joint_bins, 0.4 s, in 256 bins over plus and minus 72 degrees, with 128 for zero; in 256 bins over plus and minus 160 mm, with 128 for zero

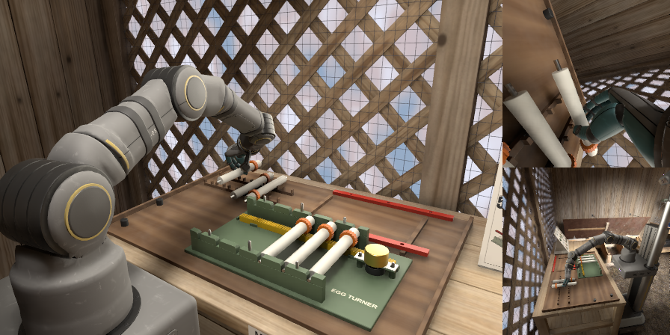R joints -13 62 -6 58 -108 -46 46, 661 223 930, 47 14 -87, -1 99 16, 17, tips 13 24 104, 18 54 105, 3 54 105. Torso joints 594. Base. Camera -118 -438 1300, 74 59 -34, 61 -79 -4

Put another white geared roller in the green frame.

138 97 127 176 132 126 102 7 128 128 128 128 128 128 128 128 128 128 128 128 128
